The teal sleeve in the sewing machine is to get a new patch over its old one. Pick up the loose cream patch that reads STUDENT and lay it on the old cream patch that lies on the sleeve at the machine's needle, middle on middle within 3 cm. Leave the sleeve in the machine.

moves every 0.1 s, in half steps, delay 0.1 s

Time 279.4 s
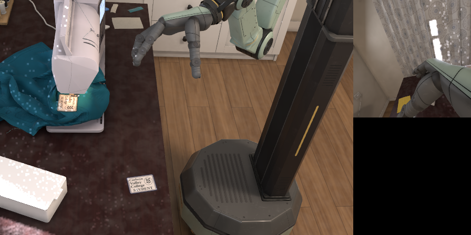C543 R512655460484557420401489512115t519487648i527625649m505626650r484626645e582694552

hold
Rm500498500
Ri497500500m500477498r500488501
Ri495500500m501448482r500451492
Ri493500499m502436455r502430465
Rm502455450r503442438
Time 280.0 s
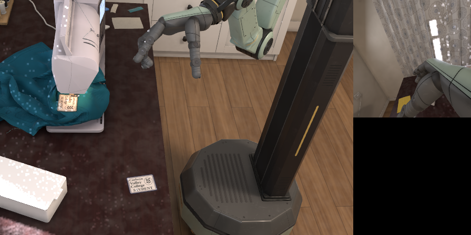C543 R512655460484557420401489512091t519487648i522623649m506571629r483574635e582694552

Rm502481465r503474446
Rm501496487r501495471
Rm500499493
Ri500501500m500500494
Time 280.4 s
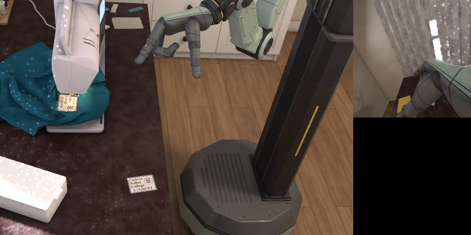C543 R512655460484557420401489512081t520487647i520621650m508553594r487548581e582694552

R498504504504498504500t500503501i500497500r500500499
R499510508513492511500t500507501i500493500
R497512514519490517500t500510501i500491500
R497514516524488520500t500511500i500491500
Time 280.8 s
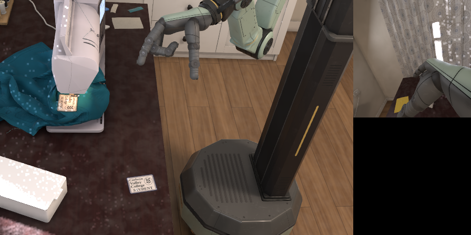C543 R511657462483563424402481506070t520494649i520613650m508553589r487548580e582695554

R497516516524486520500t500510500i500490500
R497518516524486520500t500510500i500490500
R497518516524488520500t500510500i500489500
R497516516526488520500t500511500i500490500
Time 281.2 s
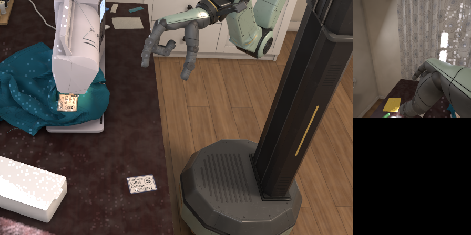C543 R510661466480572434406468493053t520506649i520602650m508553589r487548580e583695556

R497516514526488520500t500511500i500489500
R497518514525486518500t500510500i500489500
R497518514527486516500t500510500i500489500
R497518514527488516500t500510500i500495500
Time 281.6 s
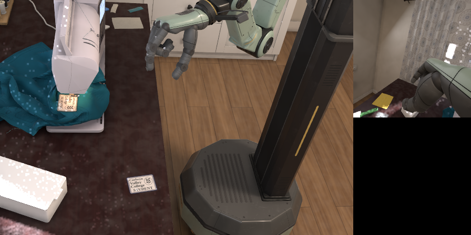C543 R509666470474582449414457474031t520520649i520587650m508553589r487548580e584696558

R499516514527488516500t500510500i500495500
R499518514527486514500t500502499i500494499
R499516514527486514500t501512497i502482496m500500497r500500497
R497518512529488514500t500501500i500499500m500500501r500501500
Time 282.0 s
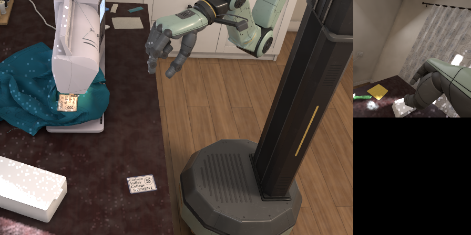C543 R509670473470587462422454458020t520528648i520580650m508553589r487548580e584696559

R497518512529488514500t500501500i500500501m500500501r500500501
R499516512529488512500t501509499i501495499m500500499r500500499
R499516512531488512500t499500501i499504501m500500501r500500501
R499516512531488512500t499498501m500500501
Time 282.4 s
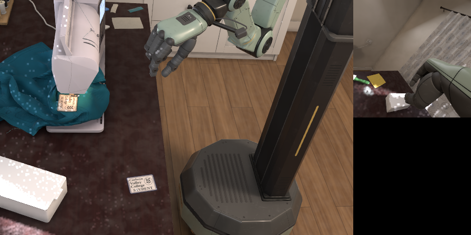C543 R508674477462591482432459439008t520536647i521573649m508552588r487549578e583696557

R499518512529490512500t499494501
R499518512529490512500
R499518514531488512500
R499518514531488512500
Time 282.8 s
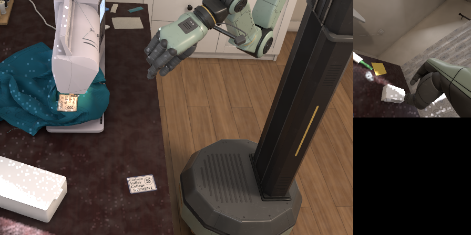C543 R507678481454589499442469425017t519531648i520581650m508553590r487549580e583696557

R499516510527490510500
R499514508521492508500
R500508506515494507500
hold
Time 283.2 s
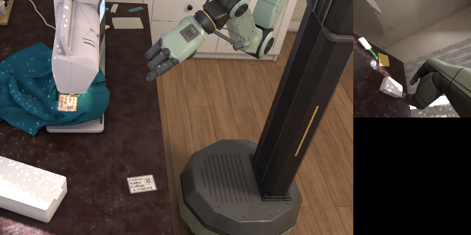C543 R507681483448585511449479417017t519531648i520581650m508553590r487549580e584696556

hold
hold
R498502500
R498508500e500508500
R500516500e500516500
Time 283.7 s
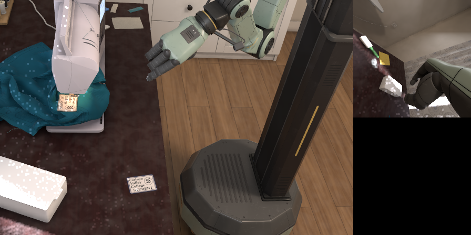C543 R507681484448585511449479417017t519531648i520581650m508553590r487549580e584696556

R500524500e500524500
R500530500e500532500
R500536500e500538500
R500542500e500540502
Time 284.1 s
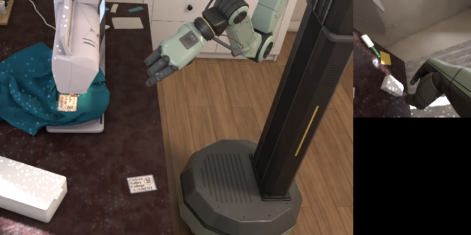C543 R507687484448585511449479417017t519531648i520581650m508553590r487549580e584703556

R500550500e504542506
R500548500e502542506
R500540502e500540500
R500540502e500540500
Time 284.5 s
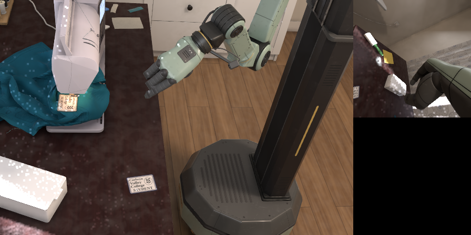C543 R507698484448585511449479417017t519531648i520581650m508553590r487549580e585712557

R500540500e500540500
R500538500e500540498
R500538500e498540498
R500540500e500542500
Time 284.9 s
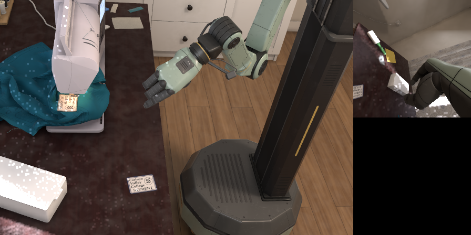C543 R507707484448585511449479417017t519531648i520581650m508553590r487549580e585722557

R500542500e500542502
R500540500e500540500
R500538500e500540500
R500540500e500540500
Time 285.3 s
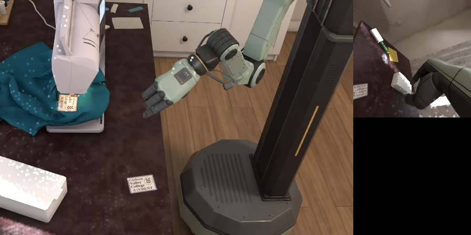C543 R507716484448585511449479417017t519531648i520581650m508553590r487549580e585731557

R502540500e500540500
R500538502e500540500
R500536500e498540498
R500540500e500540500
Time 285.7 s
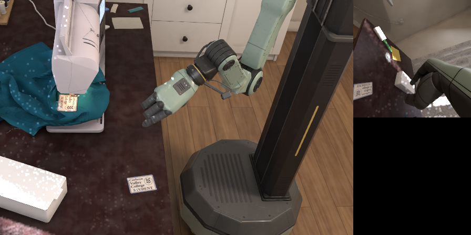C543 R507724484448585511449479417017t519531648i520581650m508553590r487549580e585737557

R500540500e500540500
R500542500e500540500
R500542500e500542502
R500538500e500540500
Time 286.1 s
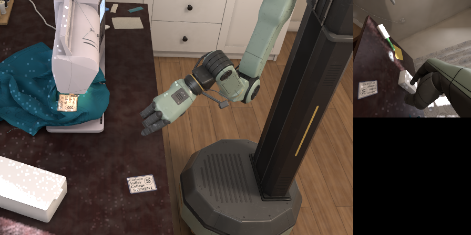C543 R507734484448585511449479417017t519531648i520581650m508553590r487549580e585749557

R500538500e500540500
R500538500e500540500
R500542502e500540502
R500540500e500540500
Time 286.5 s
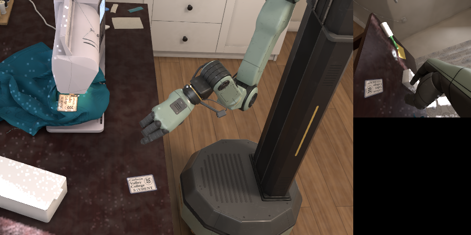C543 R507742484448585511449479417017t519531648i520581650m508553590r487549580e585755557

R500538500e498540498
R500538500e498540498
R500540500e500540500
R500540500e500540500
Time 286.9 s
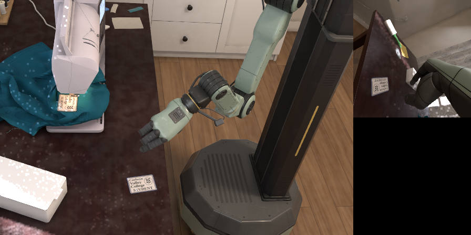C543 R507752484448585511449479417017t519531648i520581650m508553590r487549580e585767557

R500538500e498540498
R500532500e496538494
R500522500e496532494
R500514500e498520498
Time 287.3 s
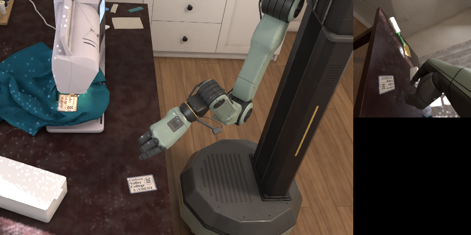C543 R507759484448585511449479417017t519531648i520581650m508553590r487549580e584775556

R500508500e500508500
hold
hold
R500510496490494495500
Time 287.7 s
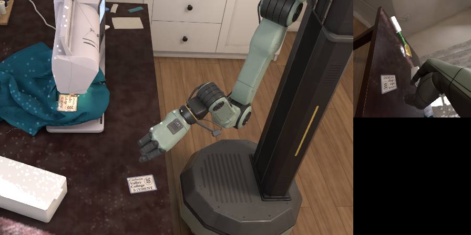C543 R507761484448585511449479417017t519531648i520581650m508553590r487549580e584776556

R497516490479486492500
R497520488473482490500
R497522486471480488500
R497522486471480488500
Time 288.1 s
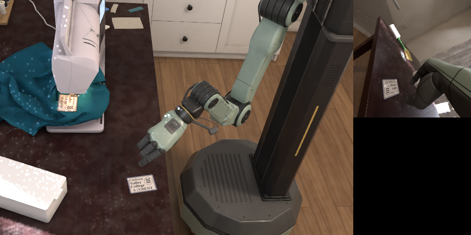C543 R507764481452588495455471416017t519531648i520581650m508553590r487549580e585777562

R497524484469480488500
R497526484469480488500
R495524484469480488500
R495526486469480488500
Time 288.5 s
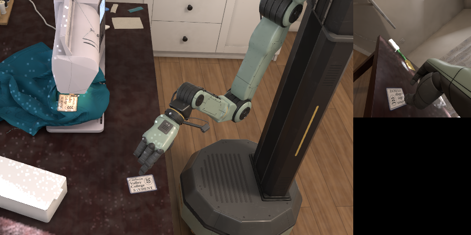C543 R507769476465587466465454418017t519531648i520581650m508553590r487549580e586780571

R495528486471482488500
R497528492479486490500
R498526498486492495500
R498520500492496497500
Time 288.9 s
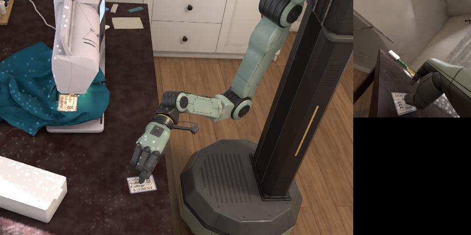C543 R506775472477581447471442424017t519531648i520581650m508553590r487549580e587781575

R500516500496498498500
hold
R500504500
hold
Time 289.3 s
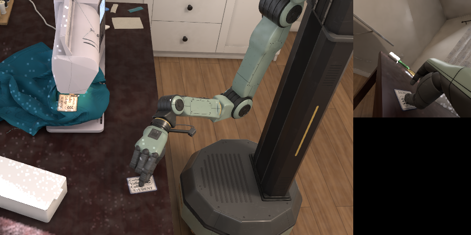C543 R506777472478580444471440426016t519532648i520581650m508553590r487549580e588781575

hold
R500506500t500498501
R500510500t500497501
hold
Rt500495501
R500508498t500494501
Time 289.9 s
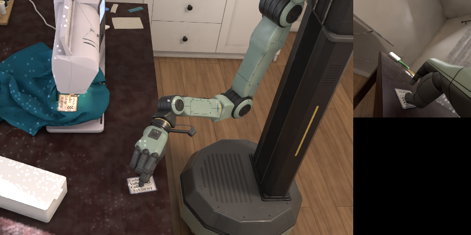C543 R506778473478580444471440426014t520534648i520581650m508553590r487549580e588781576

Rt500493501
R502508498t500492501
R510506497500510500500
R520504499500522500500t500491502
R528504498500528500500t501490502
R530504498500530500500t501490502
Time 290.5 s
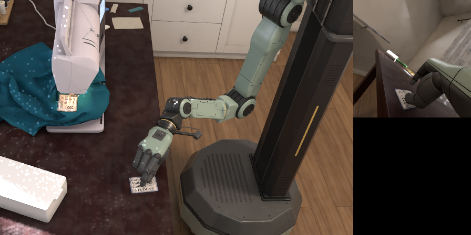C543 R509777473471580447461440430015t519533648i520581650m508553590r487549580e594782578

R528506500500530500500
R526506500500528500500t501490502
R526506498500528500500t502490501
R526506498502528500500
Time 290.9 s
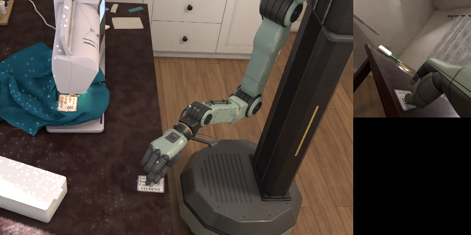C543 R514777473461580454449439439016t518532649i520581650m508553590r487549580e599783581

R526508500502526500500t502490501
R524508500500526500500
R522508498500524500500
R516504499500518500500t502490502
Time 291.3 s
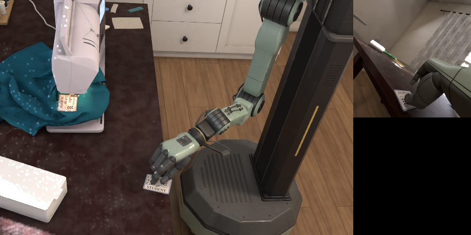C543 R518777473453580462438439450016t519532648i520581650m508553590r487549580e602783582

R508488499500510500500t502489502
R502472500
R500476500
Rt499505499
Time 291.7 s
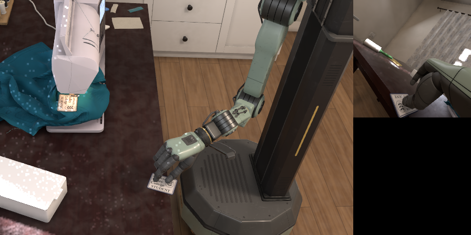C543 R520773473450580465435439454027t521521650i520581650m508553590r487549580e602783580

Rt499508499
Rt499508499
R502500500
R520502501496500504500
